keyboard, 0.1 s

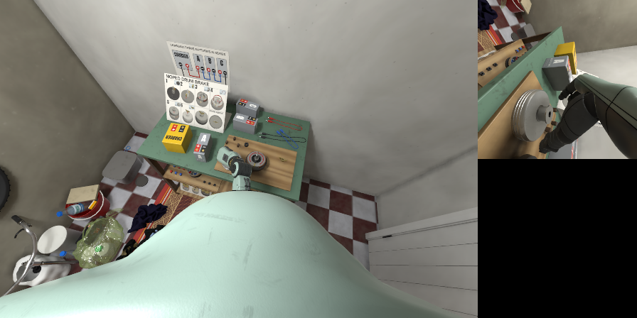R -44 840 520, 27 73 62, -90 -3 43, 70, tips 20 -5 149, 19 116 150, 8 53 90, -13 49 80. Camera 928, 0 86 51, 100 0 0

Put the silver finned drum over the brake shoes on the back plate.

> f7 x12 thumb 0 3 0 index 0 -4 0
